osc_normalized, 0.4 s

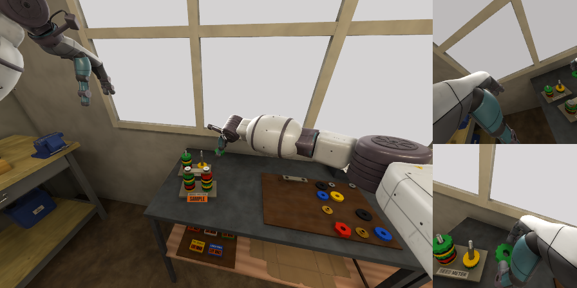R 897 66 175, 4 29 -96, 99 -13 0, 30, tips 24 24 135, 25 91 136, 9 56 78. L 669 461 530, 0 0 -100, -99 -17 0, 119, tips 22 14 152, 30 -130 154, 6 -130 154. Base. Camera 171 9 662, 85 9 -52, 10 -99 0

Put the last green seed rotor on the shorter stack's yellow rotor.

[0.066, 0.335, 0.027, -0.001, 0.003, 0.024, 0.76, 0.000, 0.000, 0.000, 0.000, 0.000, 0.000, 0.000, 0.000, 0.000, 0.000, 0.000, 0.000, 0.000, 0.000, 0.000, -1.00, 0.000, 0.000, 0.000, 0.000, 0.000, 0.000, 0.000, 0.000, 0.000, 0.000, 0.000, 0.000]
